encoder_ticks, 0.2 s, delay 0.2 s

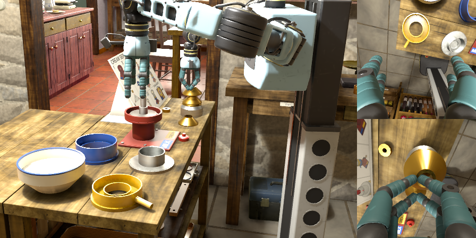R joints 74 110 -95 121 -95 70 9, 294 -471 133, 2 1 -100, -100 -5 -2, 0, tips 19 -6 130, 19 9 131, -19 5 130, -19 -5 130. L joints 114 62 -100 106 104 -98 135, 447 272 329, 0 0 -100, 0 -100 0, 112, tips 19 66 131, 19 -66 131, -19 -66 131, -19 66 131. Torso joints 693. Base. Camera 342 1397 631, 0 -94 -33, -100 0 2
2894,3305,973,3429,968,2840,2147,0,19,-6,130,19,9,131,-19,5,130,-19,-5,130,3349,2752,914,3259,3235,932,3580,112,19,66,131,19,-66,131,-19,-66,131,-19,66,131,693,0,0,2048

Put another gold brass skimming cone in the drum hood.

2900,3291,916,3410,948,2784,2145,0,19,11,121,19,-19,114,-19,-19,115,-19,20,114,3349,2752,914,3259,3236,931,3580,112,19,66,131,19,-66,131,-19,-66,131,-19,66,131,692,0,0,2048
